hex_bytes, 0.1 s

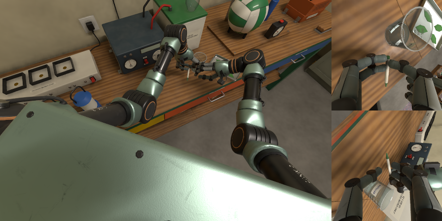R 165 567 455, -75 62 24, -62 -78 9, 19, tips 0 -19 145, 12 17 146, -12 17 146. L 123 595 522, 36 93 11, 92 -33 -22, 2, tips 0 12 129, 12 -8 130, -12 -8 130. Camera 660, 0 91 42, 100 0 0

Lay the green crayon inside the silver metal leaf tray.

7F181D83180A8127A5D29800800800800800800800800800800800800800800800FFF800800800800800800800800800
